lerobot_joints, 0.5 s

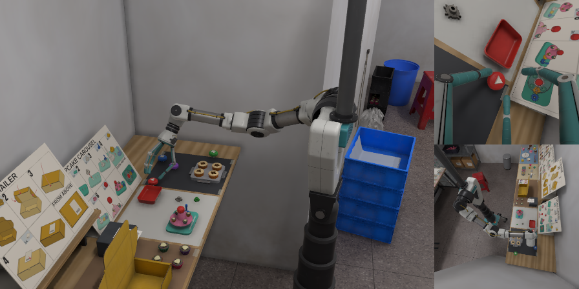R joints 57 17 -35 52 72 -77 -1, 775 -107 860, 18 61 -77, 94 12 32, 66, tips 0 -39 199, 34 20 199, -34 20 199. Torso joints 399. Base. Camera -194 1438 2015, 34 -80 -49, -92 -39 0
{"j1.pos": 57.3, "j2.pos": 17.3, "j3.pos": -35.1, "j4.pos": 51.8, "j5.pos": 71.9, "j6.pos": -76.9, "j7.pos": -0.5, "grip.pos": 38, "thumb_x.pos": 0.0, "thumb_y.pos": -38.8, "thumb_z.pos": 199.4, "index_x.pos": 34.3, "index_y.pos": 20.0, "index_z.pos": 199.1, "middle_x.pos": -33.7, "middle_y.pos": 19.8, "middle_z.pos": 199.5, "t1.pos": 398.7, "forward.pos": 0.0, "left.pos": 0.0, "turn_left.pos": 0.0}

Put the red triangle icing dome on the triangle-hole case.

{"j1.pos": 57.1, "j2.pos": 16.1, "j3.pos": -35.5, "j4.pos": 49.8, "j5.pos": 71.4, "j6.pos": -75.3, "j7.pos": -1.4, "grip.pos": 38, "thumb_x.pos": 0.0, "thumb_y.pos": -38.7, "thumb_z.pos": 199.5, "index_x.pos": 34.0, "index_y.pos": 19.9, "index_z.pos": 199.1, "middle_x.pos": -33.9, "middle_y.pos": 20.4, "middle_z.pos": 199.3, "t1.pos": 398.7, "forward.pos": 0.0, "left.pos": 0.1, "turn_left.pos": 0.0}
